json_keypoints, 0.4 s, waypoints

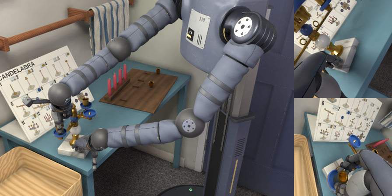R 617 -103 182, 1 0 -100, -14 -99 0, 20, tips 15 29 125, 24 65 125, 6 64 125, -10 43 56, -22 42 51. L 526 -67 37, 12 -14 -98, -13 98 -16, 96, tips 15 12 123, 21 -106 124, 4 -107 125, -13 -107 122, -28 -104 102. Base. Camera 735 935 882, -36 -79 -49, -91 40 3
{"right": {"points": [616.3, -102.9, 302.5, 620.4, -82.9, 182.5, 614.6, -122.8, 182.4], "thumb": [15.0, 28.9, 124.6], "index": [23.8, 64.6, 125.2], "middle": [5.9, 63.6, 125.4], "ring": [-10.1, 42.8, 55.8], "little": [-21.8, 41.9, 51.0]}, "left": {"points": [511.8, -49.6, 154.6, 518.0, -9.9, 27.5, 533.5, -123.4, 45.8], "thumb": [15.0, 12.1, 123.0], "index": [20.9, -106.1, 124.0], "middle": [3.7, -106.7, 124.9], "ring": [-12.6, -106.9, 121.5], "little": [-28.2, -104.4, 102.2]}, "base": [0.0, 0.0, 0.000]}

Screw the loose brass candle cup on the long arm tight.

{"right": {"points": [617.2, -102.6, 303.3, 605.7, -80.6, 183.3, 629.1, -124.7, 183.3], "thumb": [14.7, 23.4, 124.7], "index": [23.9, 69.9, 125.3], "middle": [5.8, 69.4, 125.8], "ring": [-10.6, 42.4, 56.0], "little": [-21.1, 41.0, 51.7]}, "left": {"points": [512.0, -50.1, 154.2, 517.8, -10.1, 27.2, 534.0, -123.5, 45.1], "thumb": [15.0, 12.0, 123.1], "index": [20.8, -105.1, 123.9], "middle": [3.9, -106.1, 125.7]}, "base": [0.0, -0.1, 0.000]}
